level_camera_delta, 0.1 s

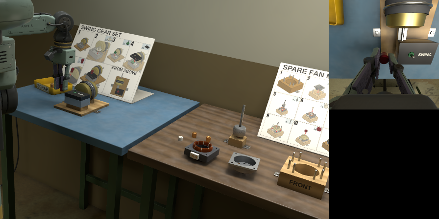R -353 465 1430, 0 100 0, 87 0 -49, 18. Base. Camera 554, 4 34 94, 99 -10 0

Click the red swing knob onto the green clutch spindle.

R534474485500500500482 B500500500
